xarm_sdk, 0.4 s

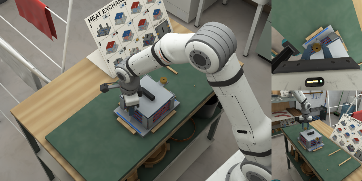R 553 96 976, 0 0 -100, 90 -44 0, 36. Base. Camera -12 539 2047, 46 -38 -80, -65 -76 -1
arm.set_servo_cartesian([552.9, 96.2, 975.5, 179.9, -0.2, 63.8])
arm.set_gripper_position(277)
base.move(0.0, 0.0, 0.0)

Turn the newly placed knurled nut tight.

arm.set_servo_cartesian([553.4, 96.1, 975.4, 179.5, 0.1, 117.6])
base.move(0.1, 0.0, 0.0)
